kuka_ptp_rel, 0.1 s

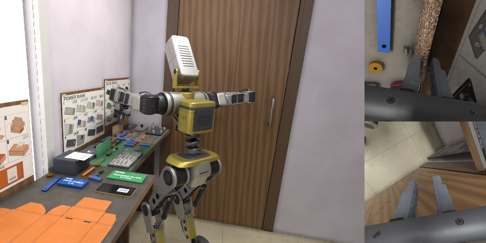R joints 66 105 -71 126 -72 62 80, 324 -354 125, 25 36 -90, 84 38 38, 25. L joints 92 12 -102 53 -98 79 -7, 618 129 82, 21 18 -96, 74 61 28, 16. Torso joints 366. Base. Camera -975 825 515, 76 -61 -23, -61 -79 7

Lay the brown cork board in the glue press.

R: PTP_REL {A1 0.68, A2 -0.03, A3 -0.56, A4 0.02, A5 -0.12, A6 0.15, A7 -11.08}
L: PTP_REL {A1 -0.27, A2 0.03, A3 -0.08, A4 -0.10, A5 -0.12, A6 -0.28, A7 -0.04}
